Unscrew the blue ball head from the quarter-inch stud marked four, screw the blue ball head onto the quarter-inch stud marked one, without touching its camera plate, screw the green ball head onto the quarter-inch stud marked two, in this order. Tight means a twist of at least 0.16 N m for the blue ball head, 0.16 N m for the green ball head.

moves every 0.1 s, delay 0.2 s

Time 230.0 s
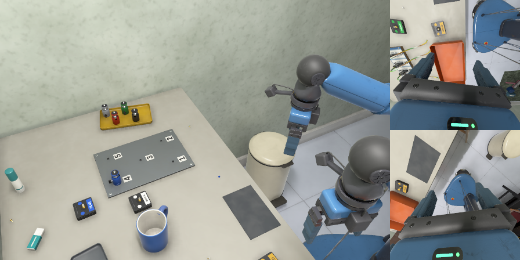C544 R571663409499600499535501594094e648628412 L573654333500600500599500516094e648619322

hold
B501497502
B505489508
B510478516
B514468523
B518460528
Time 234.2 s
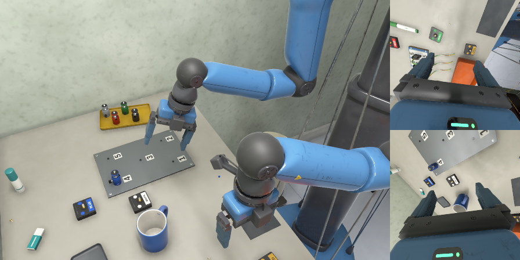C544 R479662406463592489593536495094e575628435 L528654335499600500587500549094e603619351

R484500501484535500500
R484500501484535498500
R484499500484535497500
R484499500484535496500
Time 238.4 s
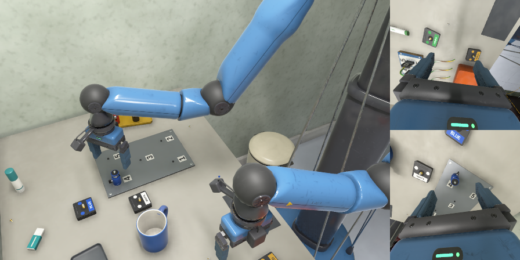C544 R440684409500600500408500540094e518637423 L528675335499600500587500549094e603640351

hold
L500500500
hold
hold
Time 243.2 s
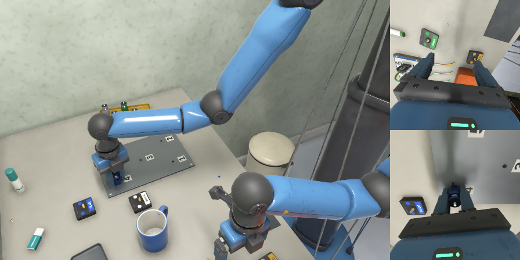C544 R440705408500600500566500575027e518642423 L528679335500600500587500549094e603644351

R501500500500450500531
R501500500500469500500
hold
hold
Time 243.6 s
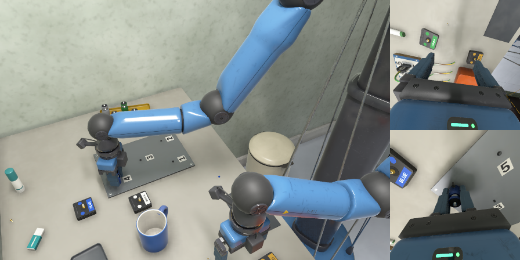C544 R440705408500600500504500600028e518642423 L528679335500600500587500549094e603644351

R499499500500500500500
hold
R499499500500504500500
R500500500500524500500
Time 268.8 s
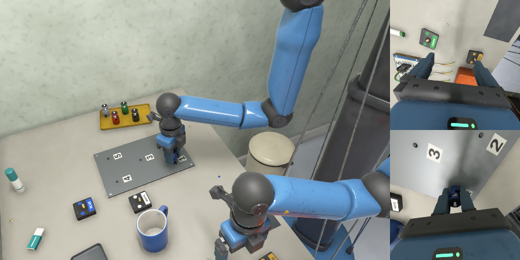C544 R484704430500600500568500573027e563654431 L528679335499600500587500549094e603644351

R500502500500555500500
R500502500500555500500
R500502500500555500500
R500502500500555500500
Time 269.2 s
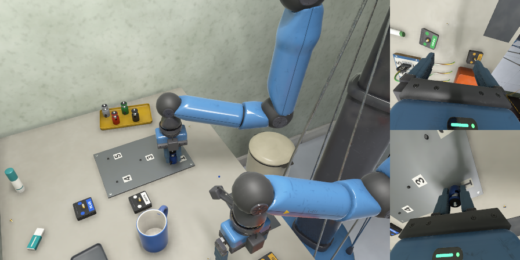C544 R484704430500600500600500499027e563654431 L528679335499600500587500549094e603644351

R500502500500554500500
R500502500500554500500
R500502500500555500500
R500502500500555500500
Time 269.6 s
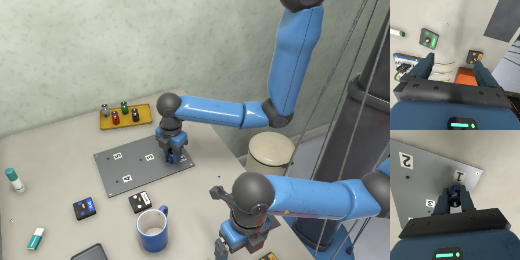C544 R484705430500600500566500425027e563654431 L528679335499600500587500549094e603644351

R500502499500555500500
R500502499500555499500
R500502500500555499500
R500501500500555500500
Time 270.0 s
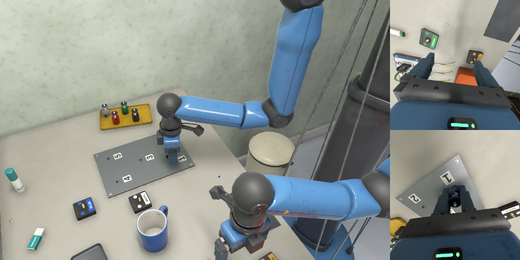C544 R484705430500600500478500402027e563654431 L528679335499600500587500549094e603644351

R500501499500555500500
R500500499500555500500
R500500499500555500500
R500499500500554500500
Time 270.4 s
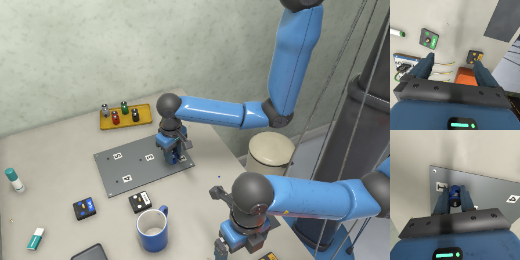C544 R484705429500600500418500443027e564654431 L528679335499600500587500549094e602644351

R500499500500554500500
R500499500500555500500
R500498499500555500500
R500498500500554500500
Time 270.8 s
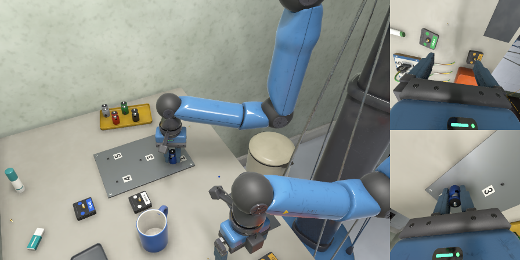C544 R484705429500600500406500533027e563654431 L528679335500600500587500549094e603644351

R500497500500554500500
R500497500500554500500
R500496500500551500500
R500496500500531500500
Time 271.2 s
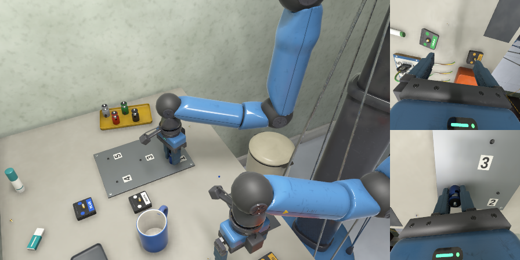C544 R484705429500600500460500592027e563654431 L528679335500600500587500549094e603644351

R500496499500510500500
hold
hold
R500496500500500500531
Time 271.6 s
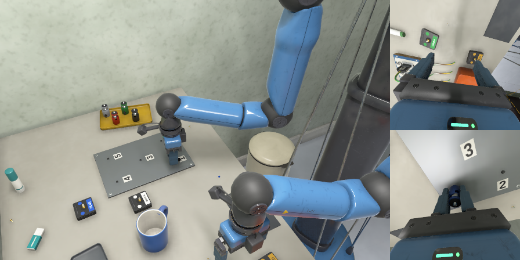C544 R484705430500600500477500597027e563654431 L528679335500600500587500549094e603644351

hold
hold
hold
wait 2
R500501500500496500500
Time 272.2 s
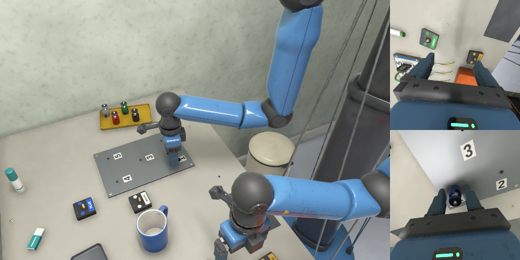C544 R483704429500600500477500597058e563654431 L528679335499600500587500549094e603644351

R500501500500477500500
R501501500500456500500
R501500500500447500500
R501500499500446500500
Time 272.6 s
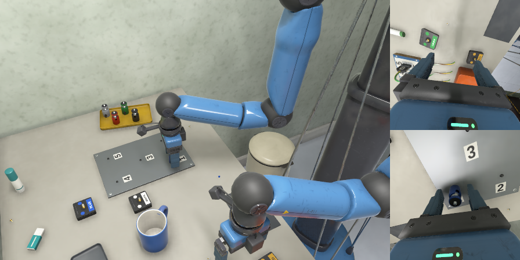C544 R483704429500600500454500589058e563654431 L528679335500600500587500549094e603644351

R501500500500446500500
R500500500500446500500
R500500500500446500500
R501500500500445499500
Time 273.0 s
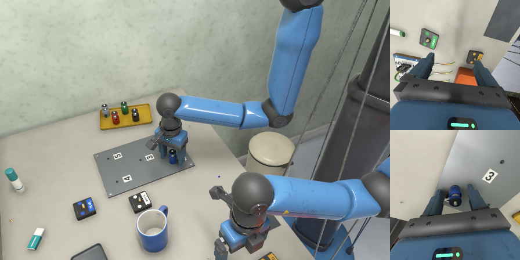C544 R484704429500600500401500516058e563654431 L528679335499600500587500549094e603644351

R501500500500446499500
R500500500499446500500
R500500500499445500500
R500500501500446500500
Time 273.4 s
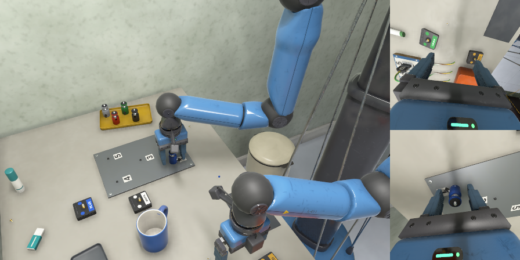C544 R484704429500600500416500446058e563654431 L528679335499600500587500549094e603644351

R500500501500446500500
R500500500500446500500
R500500500500446500500
R500500500500445500500
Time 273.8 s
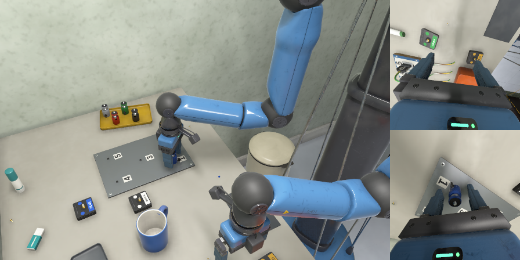C544 R484704430500600500484500401058e563654431 L528679335499600500587500549094e603644351

R500500500500445500500
R500500500500446500500
R500500500500446500500
R500500500500446500500
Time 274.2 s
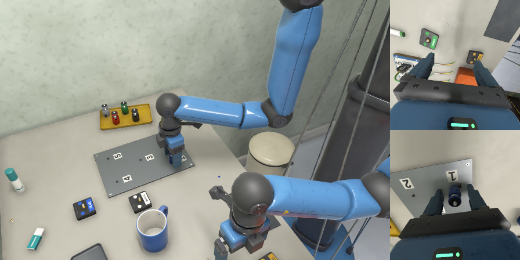C544 R484705429500600500563500422058e563654431 L528679335499600500587500549094e603644351

R500500500499446500500
R500500500499445500500
R500500500500445501500
R500500500500446501500
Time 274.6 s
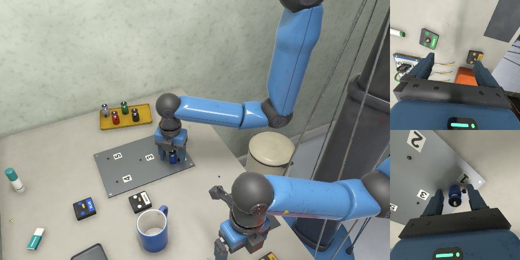C544 R484705429501600500600499495058e563654431 L528679335499600500587500549094e603644351

R500500500500446500500
R500500500500446500500
R500500500500446500500
R501500500500449500500
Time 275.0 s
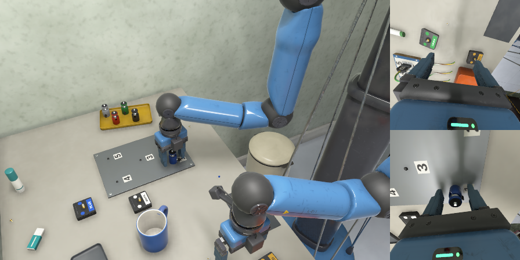C544 R484705429500600500571500571058e563654431 L528679335499600500587500549094e603644351

R500500500500469500500
R500500500500490500500
hold
R500499500500500500460
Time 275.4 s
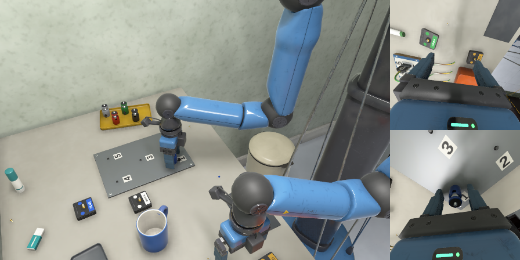C544 R484705429500600500519500598058e563654431 L528679335499600500587500549094e603644351

R500499500500500500460
R500500500500500500460
R500500500500500500460
R500500500500500500461
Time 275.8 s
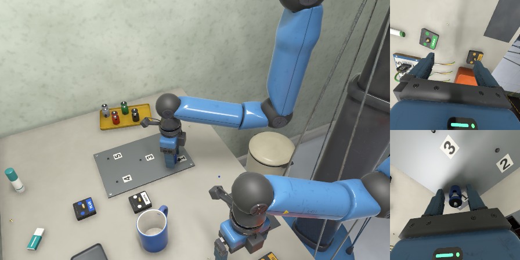C544 R484705429500600500519500598039e563654431 L528679335499600500587500549094e603644351

hold
hold
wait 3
R500499500500523500500
R500499500500547500500
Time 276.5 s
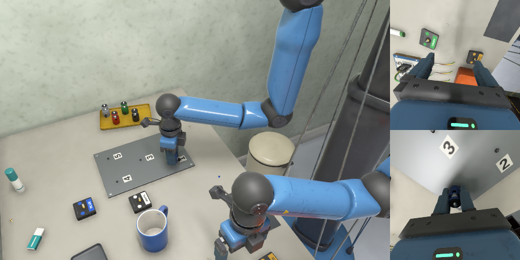C544 R484705430500600500519500598027e563654431 L528679335499600500587500549094e603644351

R500499499500554500500
R500499499500554500500
R500499499500555500500
R500500499500555500500
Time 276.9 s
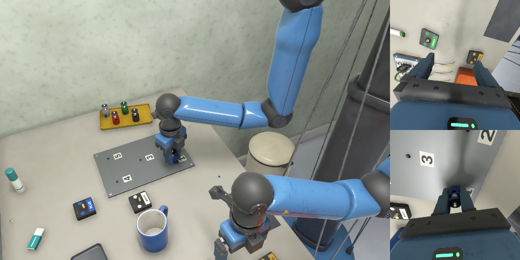C544 R484705430500600500582500558027e563654431 L528679335500600500587500549094e603644351

R500500499500554500500
R500500499500554500500
R500500499500555500500
R500500499501555500500
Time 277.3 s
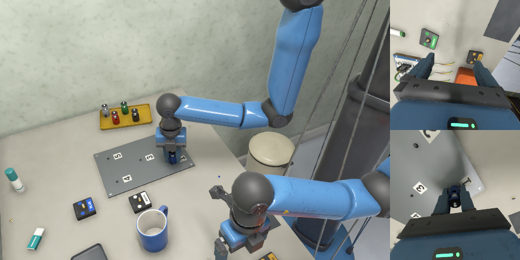C544 R484705430500600500597500478027e563654431 L528679335499600500587500549094e603644351

R500500499501554500500
R500500499500554500500
R500500499500554499500
R500500499500554499500
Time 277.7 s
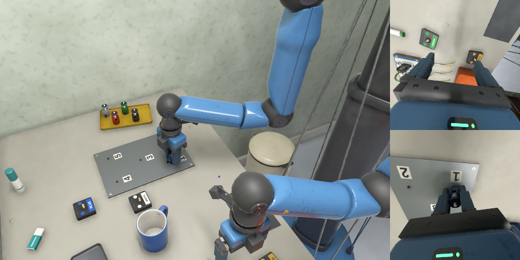C544 R484705430500600500549500413027e564654431 L528679335499600500587500549094e603644351

R500500500500555499500
R500500500500555499500
R500500499500554499500
R500500499500554499500
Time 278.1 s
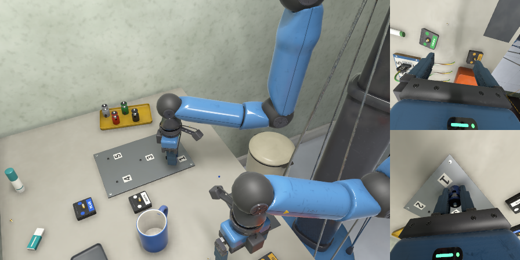C544 R484705430500600500468500405027e564654431 L528679335499600500587500549094e603644351

R500500500500555499500
R500500500500555499500
R500500500500554499500
R500500500500554499500
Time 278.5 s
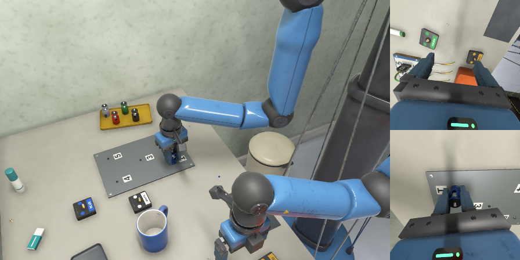C544 R484705429500600500408500461027e564654431 L528679335499600500587500549094e603644351

R500500500500555500500
R500500500500555500500
R500500500500554500500
R500500500500554500500
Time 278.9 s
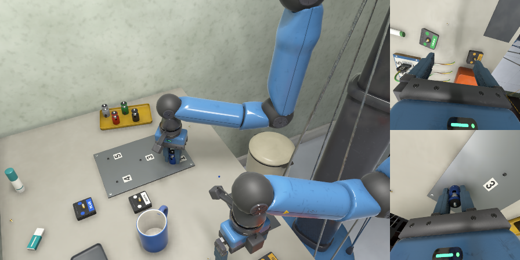C544 R484705429500600500409500542027e563654431 L528679335499600500587500549094e603644351

R500500500500555500500
R500500500500551500531
R500500500500531500500
hold
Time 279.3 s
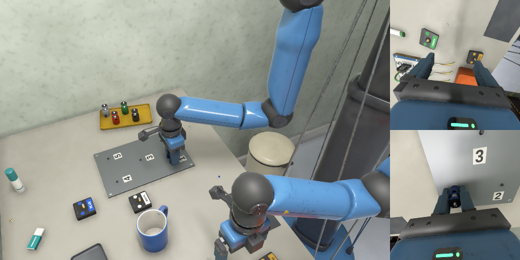C544 R484705430500600500469500595027e563654431 L528679335499600500587500549094e603644351

hold
R500499500500500500500
hold
R500500500500496500500
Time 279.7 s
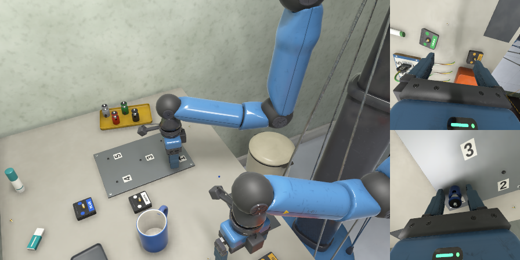C544 R484705429500600500477500597058e563654431 L528679335500600500587500549094e603644351

R500500500499477500500
R500500500499456500500
R500500500500447500500
R500500500500446500500
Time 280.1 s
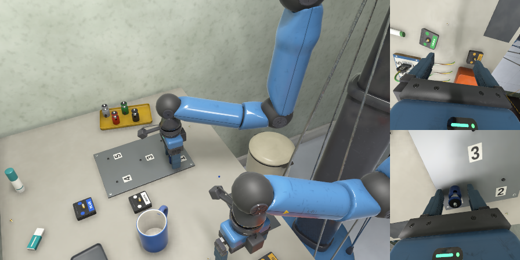C544 R484705429500600500445500584058e563654431 L528679335499600500587500549094e603644351

R500499500500446500500
R501499500500446500500
R501500500500446500500
R500500500500445500500
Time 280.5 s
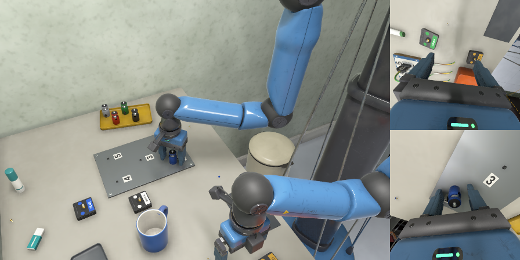C544 R484705429500600500401500516058e563654431 L528679335499600500587500549094e603644351

R500500500500445500500
R500500500499446500500
R500500500499446500500
R500499500500446500500
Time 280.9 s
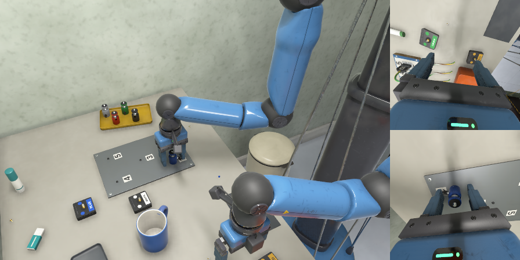C544 R484705429500600500422500437058e563654431 L528679335499600500587500549094e603644351

R500499500500446500500
R500500500500446500500
R500500500500445500500
R500500500500445500500
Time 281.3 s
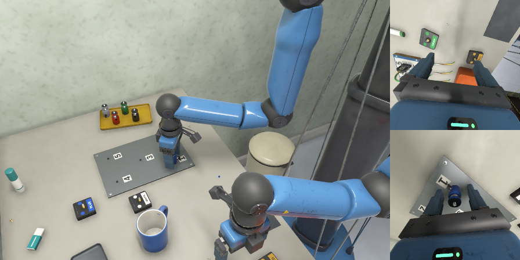C544 R484705429500600500495500400058e563654431 L528679335499600500587500549094e603644351

R500499500500446500500
R500499500500446500500
R500500500500446500500
R501500500500446500500
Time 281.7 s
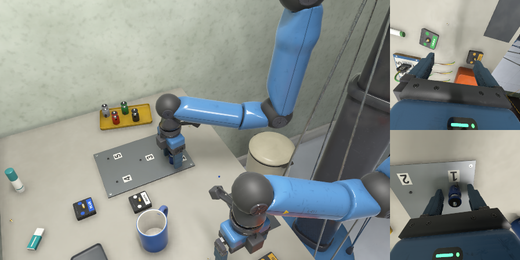C544 R484705429500600500571500429058e563654431 L528679335499600500587500549094e603644351

R501500500500446500500
R500500500499445500500
R500500500499445500500
R500499500500446501500
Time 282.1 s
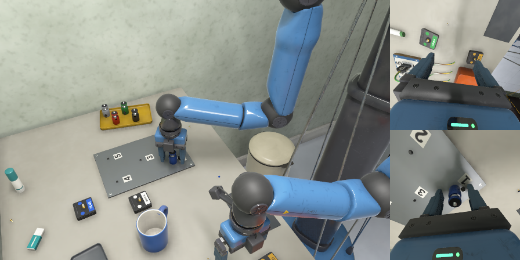C544 R484705429501600500600500506058e563654431 L528679335499600500587500549094e603644351

R500499500500446501500
R500500500500446500500
R500500500500446500500
R500500500500449500500
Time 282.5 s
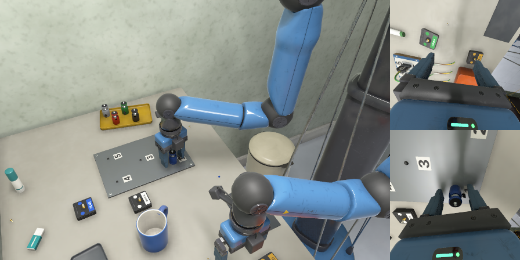C544 R484705429500600500563500578058e563654431 L528679335499600500587500549094e603644351

R500500500500469500500
R500500500500490500500
hold
R500499500500500500460
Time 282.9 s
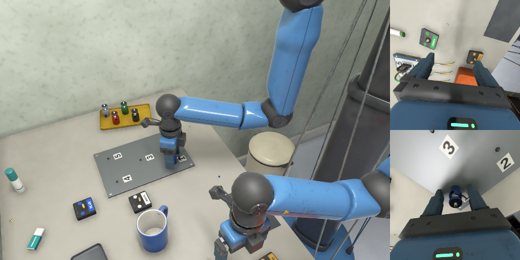C544 R484705429500600500519500598058e563654431 L528679335499600500587500549094e603644351

R500499500500500500460
R500500501500500500460
R501500501500500500460
R501500500500500500462
hold
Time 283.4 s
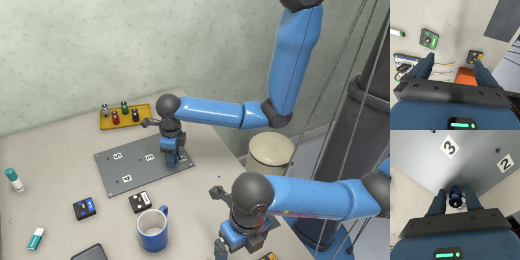C544 R484705430500600500519500598030e563654431 L528679335499600500587500549094e603644351

hold
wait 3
R500499500500524500500
R500499500500547500500
R500499499500554500500
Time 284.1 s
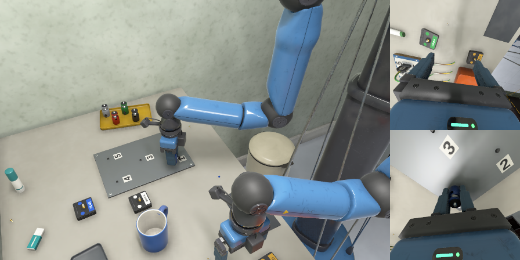C544 R484705430500600500524500597027e563654431 L528679335500600500587500549094e603644351

R500499499500554500500
R500500499500554500500
R500500499500554500500
R500500499500554500500
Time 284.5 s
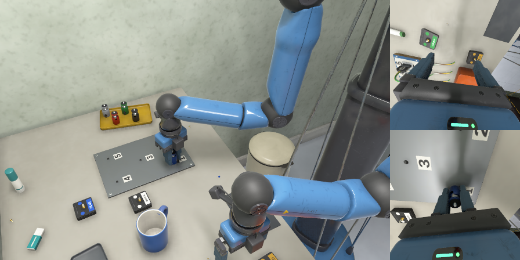C544 R484705430500600500587500548027e563654431 L528679335500600500587500549094e603644351

R500500499500555500500
R500500499500555500500
R500500499500554500500
R500500499500554500500
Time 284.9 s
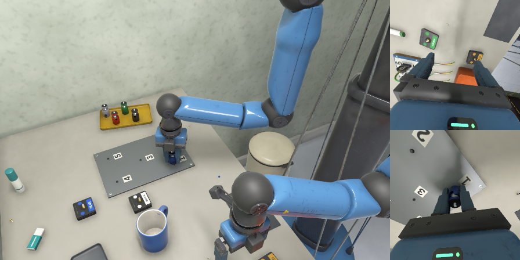C544 R484705430500600500594500467027e564654431 L528679335499600500587500549094e603644351

R500500499500555499500
R500500499500554499500
R499500499500554499500
R499500499500555499500
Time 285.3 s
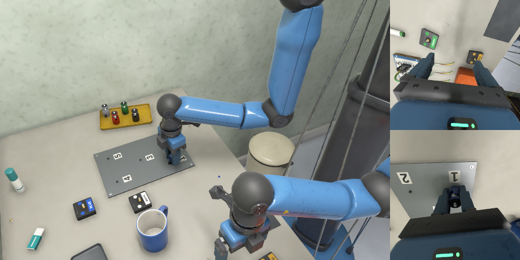C544 R484705430500600500539500408027e564654431 L528679335499600500587500549094e603644351

R499500499500554499500
R499500500500554499500
R499500500500555499500
R500500500500554499500
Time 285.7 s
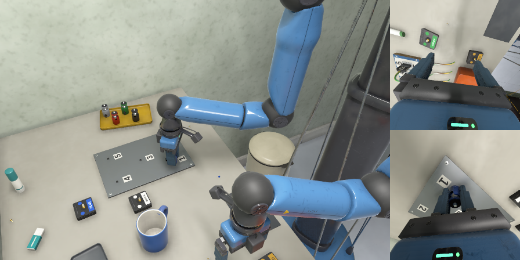C544 R484706429500600500458500409027e564654431 L528679335499600500587500549094e603644351

R500500500500554500500
R500500500500555500500
R500500500500555500500
R500500500500554500500
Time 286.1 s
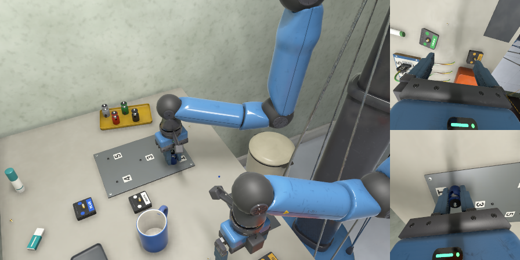C544 R484706429500600500404500470027e564654431 L528679335499600500587500549094e603644351

R500500500500554500500
R500500500500555500500
R500500500500555500500
R500500500500554500500
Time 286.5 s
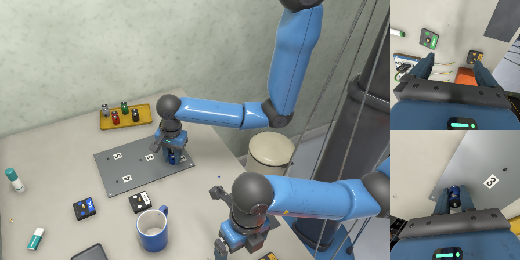C544 R484706429500600500414500551027e563654431 L528679335499600500587500549094e603644351

R500500500500550500531
R500500500500531500500
R500500500500511500500
hold
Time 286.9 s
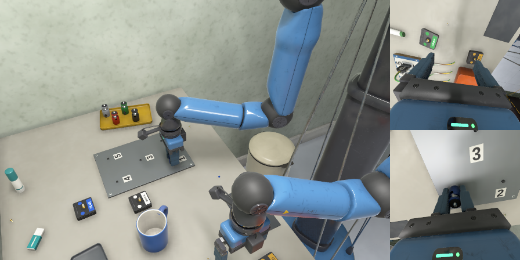C544 R484706429500600500473500596028e563654431 L528679335499600500587500549094e603644351

hold
hold
R500499500500496500500
R500499500500477500500
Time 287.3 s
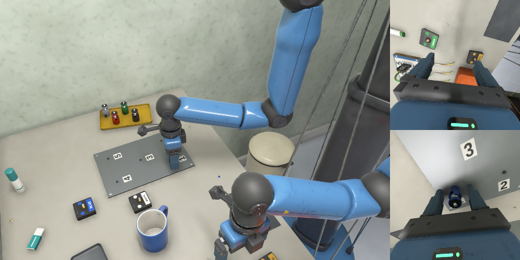C544 R484706429500600500478500597058e563654431 L528679335499600500587500549094e603644351

R500500500500456500500
R501500500499447500500
R501500500499446500500
R500499500500446500500
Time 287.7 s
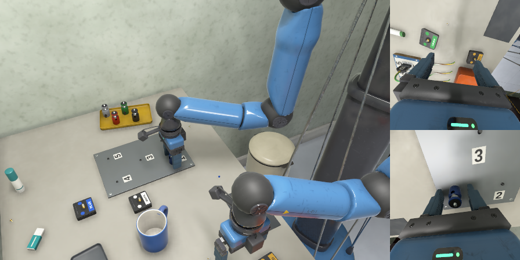C544 R484706429500600500437500578058e563654431 L528679335499600500587500549094e603644351

R500499500500445500500
R500500500500445500500
R500500500500446500500
R500500500500446500500
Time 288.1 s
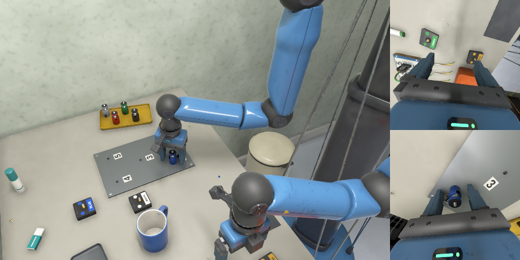C544 R484706429500600500400500505058e563654431 L528679335499600500587500549094e603644351

R500500500500446500500
R500500500500445500500
R500500500499446500500
R500499500499446500500
